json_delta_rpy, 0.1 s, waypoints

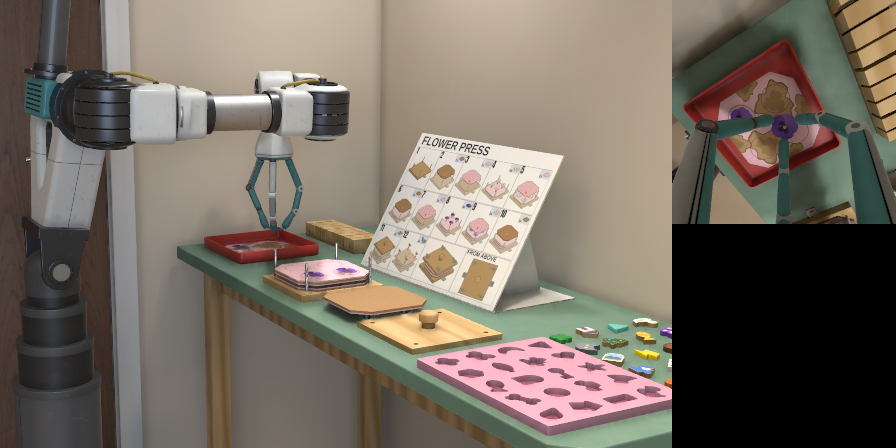R 517 119 59, 0 1 -100, 51 -86 0, 33, tips 0 -23 200, 21 12 200, -20 11 199. Base. Camera -489 -1997 518, 47 86 -19, 88 -48 0

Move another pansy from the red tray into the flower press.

{"arm": {"position": {"x": -8.2, "y": -91.2, "z": 16.0}, "rotation": {"roll": -0.1, "pitch": 0.2, "yaw": 0.0}, "grip": 0.18, "thumb": {"thumb_x": 0.0, "thumb_y": 0.8, "thumb_z": -0.2}, "index": {"index_x": -1.0, "index_y": -0.8, "index_z": -0.2}, "middle": {"middle_x": 0.7, "middle_y": -0.1, "middle_z": -0.2}}, "base": {"forward": -0.1, "left": 0.0, "turn_left": 0.0}}
